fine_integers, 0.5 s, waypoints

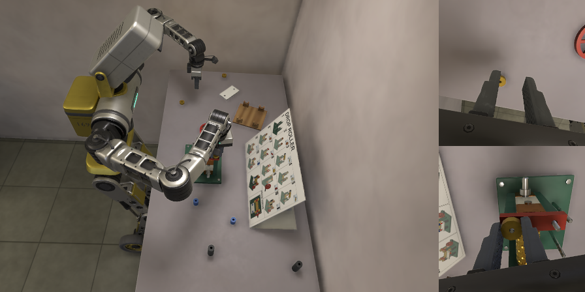R 424 -106 172, 0 0 -100, -98 -20 0, 24. L 320 320 152, 0 0 -100, 2 -100 0, 29. Base. Camera 393 -799 1166, 4 59 -80, 100 2 6
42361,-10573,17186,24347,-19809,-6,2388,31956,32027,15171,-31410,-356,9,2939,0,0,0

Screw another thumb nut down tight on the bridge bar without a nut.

42406,-10495,17176,10547,-29578,47,0,31972,32031,15202,-31410,-356,9,2939,-4,2,1
